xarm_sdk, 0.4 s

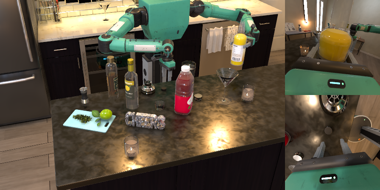R 539 -203 81, -1 -1 -100, -99 -15 1, 53. L 575 286 227, 42 -91 0, -91 -42 0, 81. Base. Camera 2135 -982 1042, -80 31 -52, 37 93 -2
right.set_servo_cartesian([539.0, -202.6, 81.1, 179.6, -0.3, -81.3])
right.set_gripper_position(407)
left.set_servo_cartesian([574.7, 286.4, 226.5, -134.1, -89.7, -111.1])
left.set_gripper_position(623)
base.move(0.0, 0.0, 0.0)

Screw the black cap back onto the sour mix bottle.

right.set_servo_cartesian([552.0, -227.5, 39.3, 179.6, -0.3, -81.3])
left.set_servo_cartesian([574.1, 286.3, 228.8, -117.3, -89.6, -128.0])
left.set_gripper_position(545)
base.move(0.0, 0.1, 0.0)
